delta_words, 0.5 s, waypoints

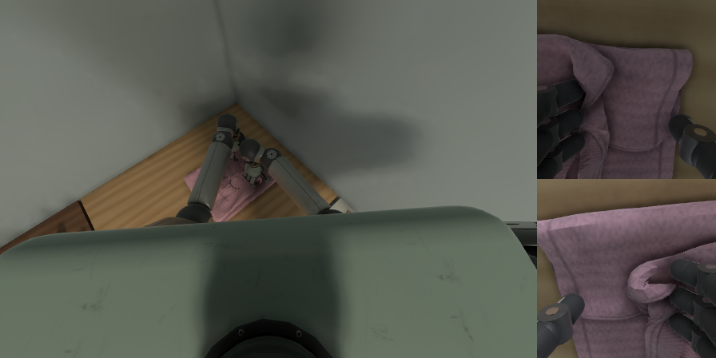R -39 748 351, 10 99 7, -76 12 -64, 65, tips 0 -42 145, 23 40 146, 0 41 147, -23 40 146. L -140 747 480, 4 99 14, 76 -12 64, 64, tips 0 41 145, 23 -40 147, 0 -40 146, -23 -40 147. Base. Head -4 66. Camera 787, 0 91 40, 100 0 0

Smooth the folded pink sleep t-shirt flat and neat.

R right 20 down 1 away 10 tipaway 0 close 1t500500500i500500500m500499500r500499501 L right 15 away 15 tipaway 0 open 1t500501500i500500500m500499500r500500500 B500500500 E499500
